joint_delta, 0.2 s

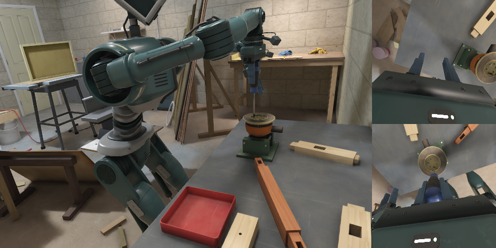R joints 103 -2 -84 75 -79 98 -82, 434 86 1048, 1 1 -100, -35 -94 -1, 28. L joints 97 69 -94 118 80 -79 -132, 456 300 958, 31 0 -95, -3 -100 -1, 46. Torso joints 357. Base. Camera 464 -837 1227, -30 89 -34, 95 28 -10

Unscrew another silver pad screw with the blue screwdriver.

R492496506497493508201473 L499500499500499501500500 B500500500
